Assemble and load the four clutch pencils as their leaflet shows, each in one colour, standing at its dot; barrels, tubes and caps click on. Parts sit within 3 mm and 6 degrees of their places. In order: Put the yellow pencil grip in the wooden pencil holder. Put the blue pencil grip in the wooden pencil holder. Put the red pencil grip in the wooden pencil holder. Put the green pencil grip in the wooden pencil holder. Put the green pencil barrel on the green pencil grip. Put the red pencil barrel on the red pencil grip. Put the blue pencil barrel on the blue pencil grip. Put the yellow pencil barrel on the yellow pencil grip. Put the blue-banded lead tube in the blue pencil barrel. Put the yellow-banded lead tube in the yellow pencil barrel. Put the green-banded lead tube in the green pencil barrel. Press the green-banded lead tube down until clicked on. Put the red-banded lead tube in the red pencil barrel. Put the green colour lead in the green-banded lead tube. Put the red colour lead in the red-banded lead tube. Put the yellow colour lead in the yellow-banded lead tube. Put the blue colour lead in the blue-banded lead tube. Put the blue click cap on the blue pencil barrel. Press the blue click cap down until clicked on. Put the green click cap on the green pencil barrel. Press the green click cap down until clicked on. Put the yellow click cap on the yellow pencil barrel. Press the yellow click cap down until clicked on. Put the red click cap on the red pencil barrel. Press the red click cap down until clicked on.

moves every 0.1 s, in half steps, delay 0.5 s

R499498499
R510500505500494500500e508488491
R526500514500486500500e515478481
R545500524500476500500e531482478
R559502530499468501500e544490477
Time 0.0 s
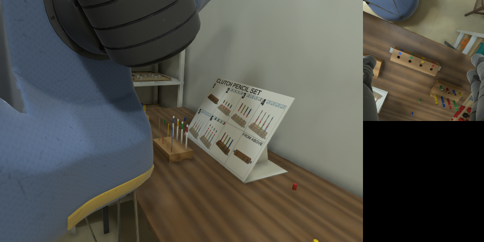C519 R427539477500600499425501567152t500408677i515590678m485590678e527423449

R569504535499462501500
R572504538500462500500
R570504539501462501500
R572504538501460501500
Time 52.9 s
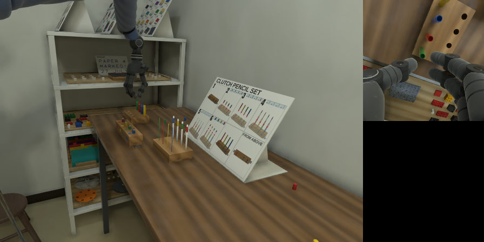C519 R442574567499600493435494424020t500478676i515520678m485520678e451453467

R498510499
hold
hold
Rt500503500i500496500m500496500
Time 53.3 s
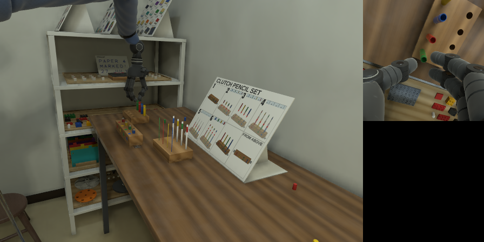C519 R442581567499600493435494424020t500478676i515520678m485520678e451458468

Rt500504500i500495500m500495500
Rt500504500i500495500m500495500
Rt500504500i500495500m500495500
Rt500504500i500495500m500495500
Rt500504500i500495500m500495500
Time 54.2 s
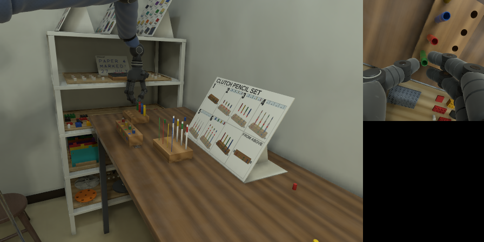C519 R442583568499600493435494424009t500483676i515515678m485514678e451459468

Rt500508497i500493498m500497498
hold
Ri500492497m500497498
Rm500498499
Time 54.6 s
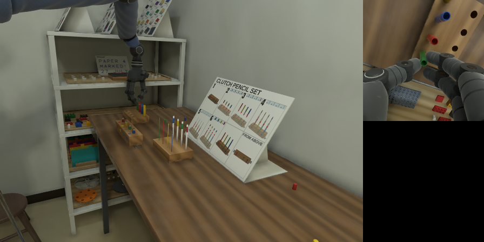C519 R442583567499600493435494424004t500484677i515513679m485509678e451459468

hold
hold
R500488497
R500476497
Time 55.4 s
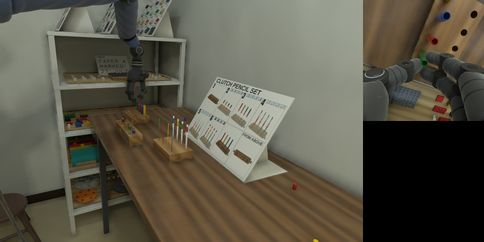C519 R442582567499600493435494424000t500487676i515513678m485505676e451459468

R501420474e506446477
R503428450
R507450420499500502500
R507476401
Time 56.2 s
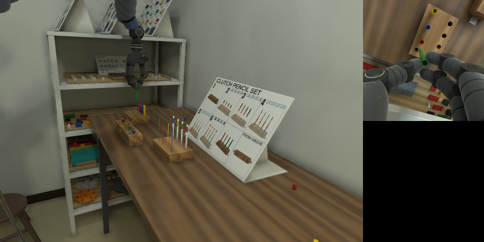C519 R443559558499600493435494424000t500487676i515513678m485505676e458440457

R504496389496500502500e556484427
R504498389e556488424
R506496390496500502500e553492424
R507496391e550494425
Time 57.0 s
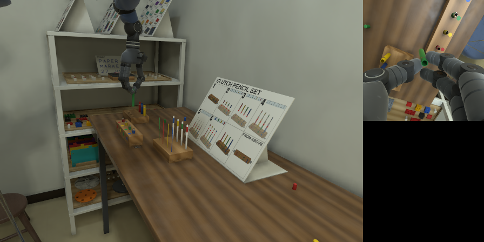C519 R447557512498600492435492424000t500487676i515513678m485505676e486431424

R501506459
R500512469
R500512482
R498506493
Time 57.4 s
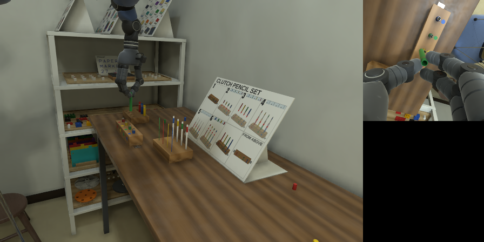C519 R448557494497600491435491424000t500487676i515513678m485505676e494429410

hold
R497500500
hold
R497498500
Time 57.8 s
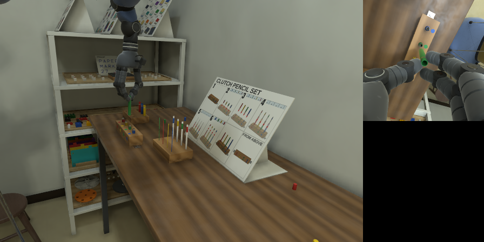C519 R449559487496599489436490424000t500487676i515513678m485505676e497430406

hold
hold
R496498502
hold
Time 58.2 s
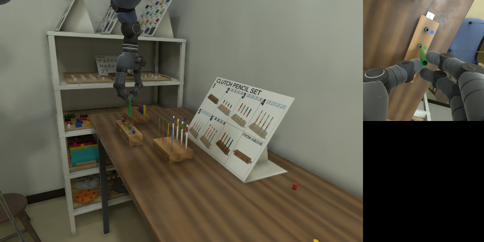C519 R449560487496599489435489424000t500487676i515513678m485505676e497430406

R496498502i500491496
hold
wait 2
R498512499
R500526500
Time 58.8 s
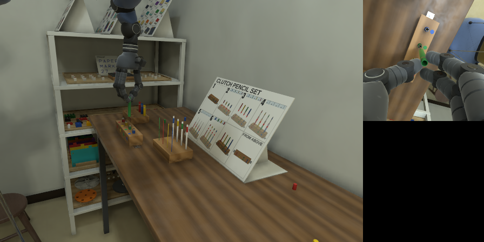C519 R449560487496599489436489424000t500487676i515513678m485505676e497431406

R500532500
R500530500
R500524500
R497518500
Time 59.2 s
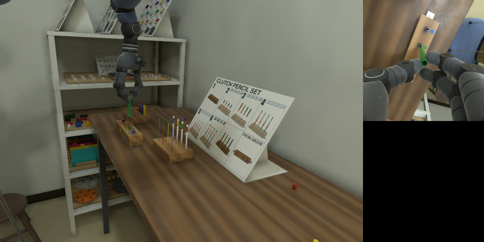C519 R449560487496599489435489424000t500487676i515512678m485505676e497431407

R497512500
R497508500
R497506500
R497506500
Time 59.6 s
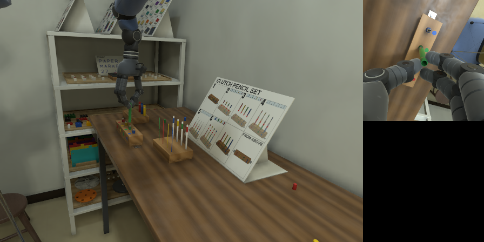C519 R449567487496599489436489424000t500487676i515512678m485505676e498436408

hold
R497502500
hold
hold
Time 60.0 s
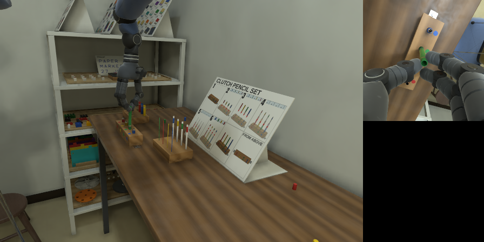C519 R449569487496599489435489424000t500487676i515512678m485505676e499437409

R497502500
R497504500
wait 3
R496502499501500498500t500506498i500490497m500499500e500500500
R494502498t500508497i500488496m500498499e500498497
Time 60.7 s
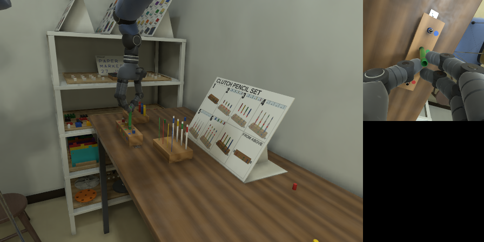C519 R449570487496599489435489424000t500487675i515512678m485505676e499438409

R493504496503500497500m500497499
R494506498503500497500
R494508498503500497500
R495510496503500497500
R495512496
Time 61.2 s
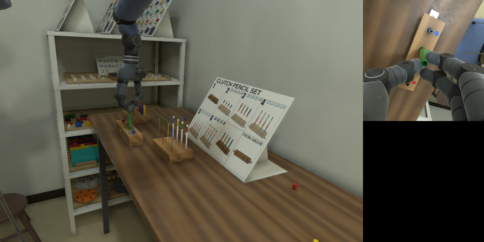C519 R449570487497599490435490424000t500488675i515512678m485504675e498437409

R496510499
R497508500
hold
hold
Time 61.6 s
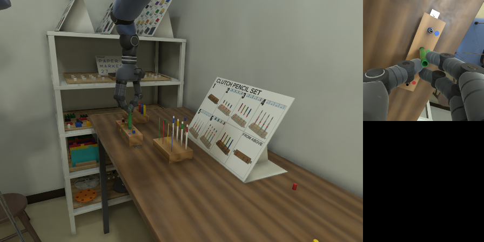C519 R449571487499600492435493424000t500488675i515512678m485503675e498437409

hold
R497498500
hold
hold
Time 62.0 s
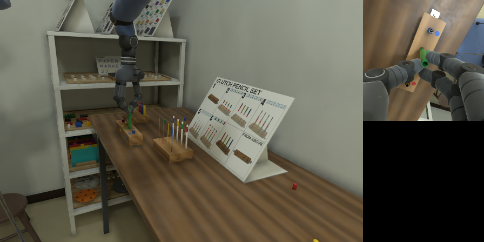C519 R449572487500600492435493424000t500488675i515512678m485503675e498438410

hold
R497498500
hold
hold
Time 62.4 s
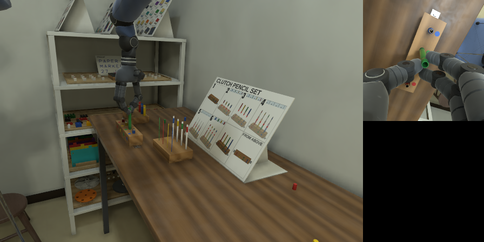C519 R449572487499600492435493424000t500488675i515513678m485503675e498437409

hold
R497498500
Ri500487495
hold
hold
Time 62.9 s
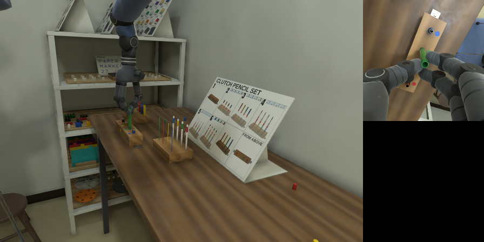C519 R449572487499600492435493424000t500488675i515513678m485503675e498437409

hold
Rt500504499i500493497
Rt500501500i500499500m500499500
Rt500499500i500501500m500502500
Rt500497500i500503500m500503500
Rt500496499i500503499m500505500
Rt500492500i500507499m500512501
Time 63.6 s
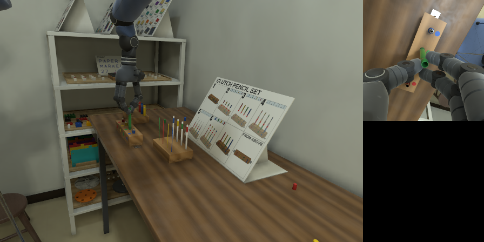C519 R449572487499600492435493424000t500488676i515513678m485502675e498437409

Rm500513502
Rt500496501i500504500m500511502
Rm500507502
hold
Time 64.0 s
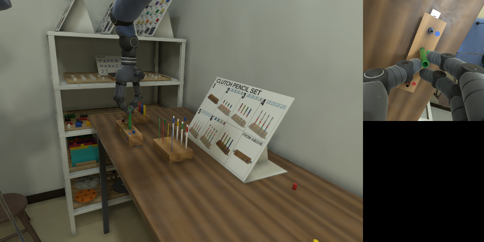C519 R449572487499600492435493424003t500485676i515516678m485505675e499437409

Rt500499500
hold
Rm500501500
R496500499
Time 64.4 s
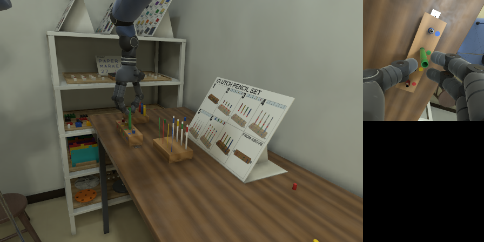C519 R449572487499600492435493424018t500479676i515521678m485518677e499437409

R496492499
R496474499
R497454503
R497444510
R497450526
R496466549
R495488571500500500500e473500548
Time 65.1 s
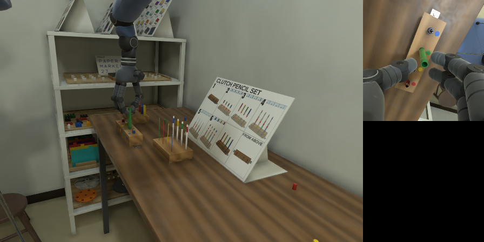C519 R449570487499600492435493424020t500478676i515521678m485520678e498436409

R494500591e466508565
R495506603e463516576
R494512607e459524580
R494516610503500500500e456528581
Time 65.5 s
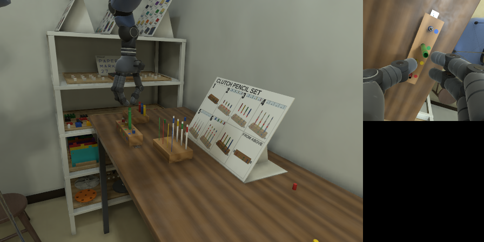C519 R449561490499600492435494424020t500478676i515521678m485520678e495431410

R496518611e452532582
R496518611e446534583
R496520611e441538583
R495518605e440538578
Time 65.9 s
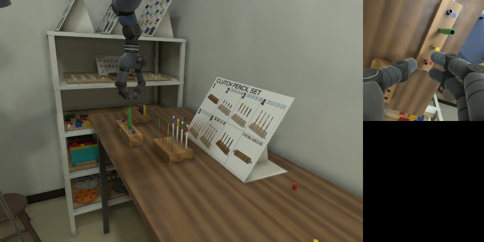C519 R448562510499600491435493424020t500478676i515521678m485520678e487434425

R494516597e441536571
R496514583
R496512567504500498500
R496512551
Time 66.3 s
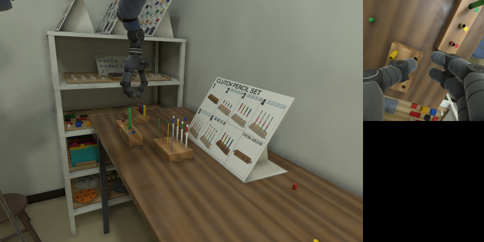C519 R447566533498600492435492424020t500478676i515521678m485520678e475440443

R498516537
R499516526
R498512512
R499506502
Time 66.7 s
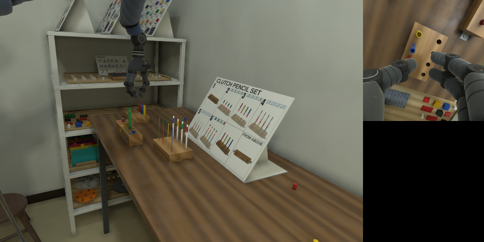C519 R446570552498600492435492424020t500478676i515521678m485520678e463447456

hold
hold
hold
hold
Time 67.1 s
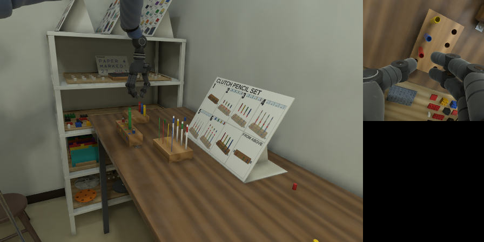C519 R446573560498600493435493424020t500478676i515521678m485520678e459451461

hold
R500498497
hold
hold
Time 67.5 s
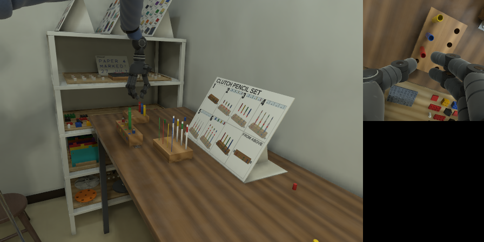C519 R446574560498600493435494424020t500478676i515521678m485520678e460451460

R498498499
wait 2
R498508499
R498520499
R498530499
R498532499
R498528499
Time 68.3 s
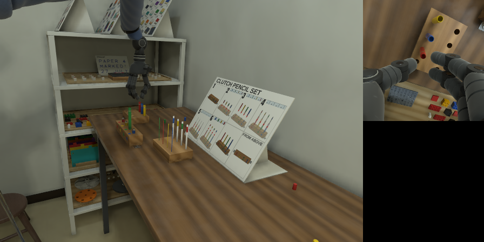C519 R447574559498600494435494424020t500478676i515521678m485520678e460451460

R498522499
R498512499
hold
hold
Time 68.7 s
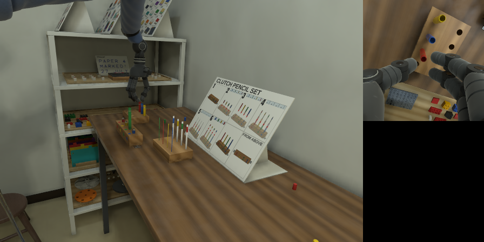C519 R447580559498600493435494424020t500478676i515521678m485520678e460455461

hold
Rt500504500i500495500m500496500
hold
Rt500504500i500495500
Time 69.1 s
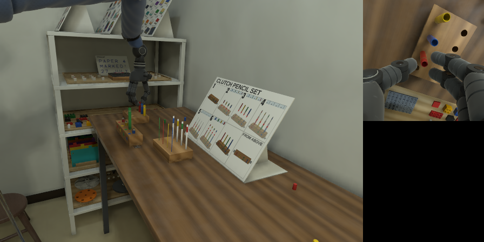C519 R447583559498600493435494424020t500478676i515521678m485520678e461457461

Rt500504500i500495500m500496500
Rt500504500i500495500m500496500
Rt500504500i500495500m500496500
Rt500504500i500495500m500496500
Rt500499500i500500499m500496500
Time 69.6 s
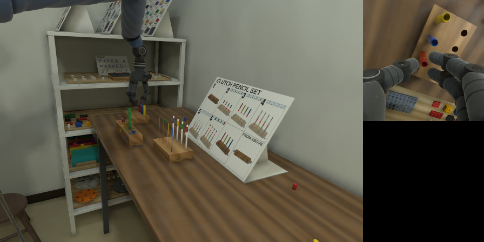C519 R447583559498600494435494424013t500481676i515517678m485517678e461457461

Ri500500499m500496500
Rm500496500
Rt500502500i500498500m500500499
Rt500506498i500495499m500499499
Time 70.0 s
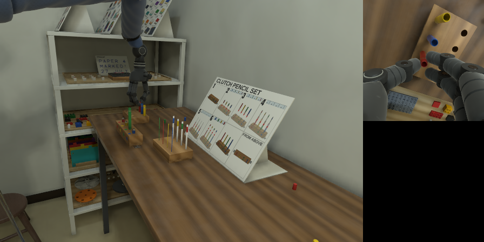C519 R447583559498600494435494424005t500485677i515513679m485512678e461457461

Rt500508497i500493498m500497498
Rt500505498i500495498m500499499
Ri500495498m500499500
Ri500494498
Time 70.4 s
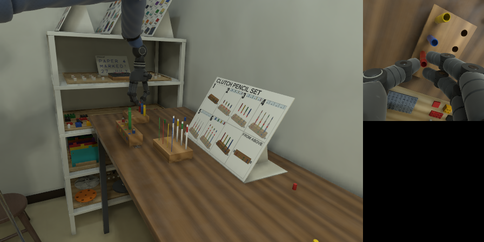C519 R447583559498600494435494424005t500484677i515513678m485508678e461457461

hold
Rt500504499m500499500
R497492500
R497482500
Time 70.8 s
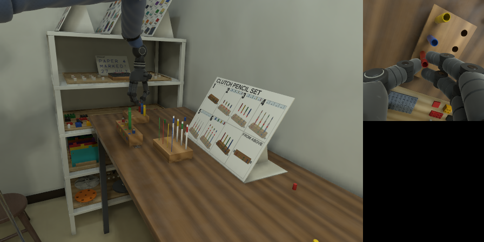C519 R447583559498600494435494424001t500486676i515512678m485507677e461457461

R498470499t500505498i500493497
R497456497m500499499
R497442497
R495426496497500500500t500505498
R494420485i500492497e488452490
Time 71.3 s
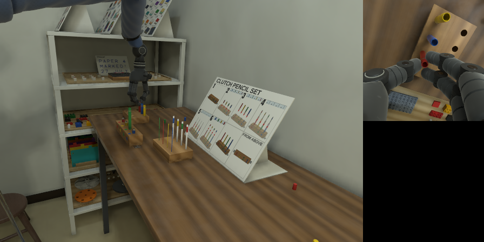C519 R446581560498600494435494424001t500486676i515512678m485507677e461456461

R488424458497500500500t500506498m500499500e509444471
R484440429e534446450
R479464404496500502500
R476484391
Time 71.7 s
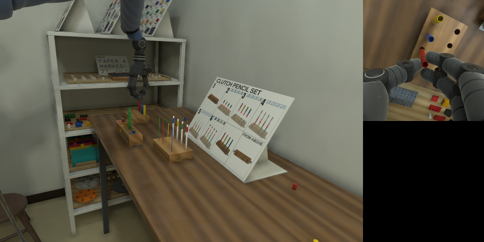C519 R447571559499600493435494424000t500487676i515512678m485506676e460449460

R474492387
R475494390496502502500
R474494397
R476496410495500503500
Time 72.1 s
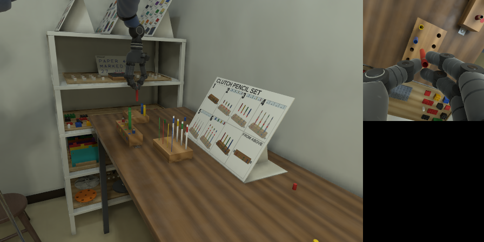C519 R444558546499600492435493424000t500487676i515512678m485505676e466437449

R481498429
R487502444e520496473
R488508458
R492510470
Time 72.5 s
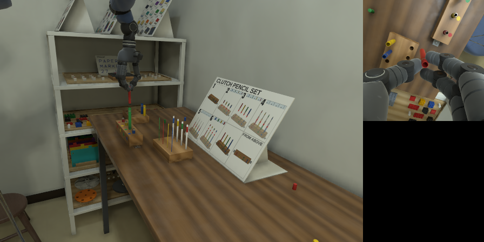C519 R439557524498600491435492425000t500487676i515512678m485505676e479433435

R494510485
R495506496
hold
R497500500
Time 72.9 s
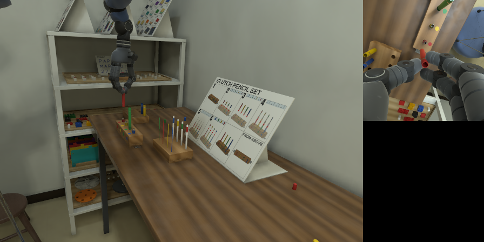C519 R436557511498599490435491425000t500487676i515512678m485505676e484432428

hold
hold
R500512500
R503528500
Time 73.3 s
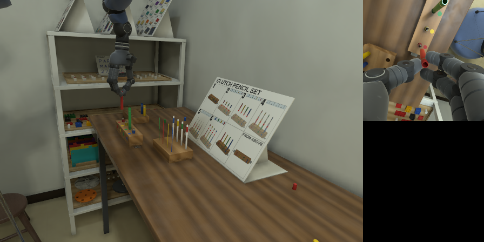C519 R436559509497599489435490425000t500487676i515512678m485505676e485433427

R503536500
R500532500
R500524500
R498518499
R496512499
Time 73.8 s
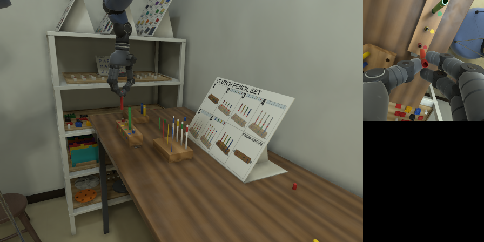C519 R437562509497599489435490425000t500487676i515512678m485505676e486435428

R496510499
R497508500
R499506502
hold
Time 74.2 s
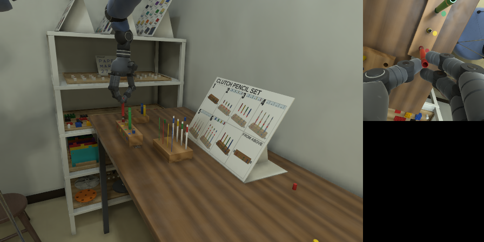C519 R437568509497599489435490425000t500487676i515512678m485505676e487439429

hold
hold
R498502499
R498504499
